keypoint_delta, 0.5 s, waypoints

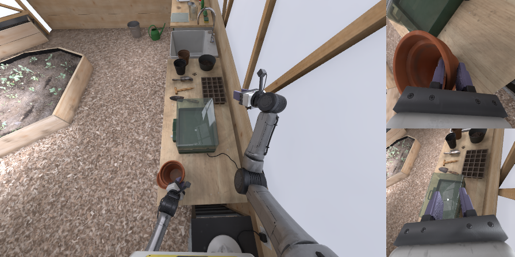R 226 488 425, -40 55 73, 91 14 39, 36. L -79 838 52, 20 72 66, 53 49 -69, 25. Base. Head 1 64. Camera 1006, 0 90 44, 100 0 0

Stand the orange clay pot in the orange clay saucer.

R500500500 L459501493461485528484509490 B500500500 E501499
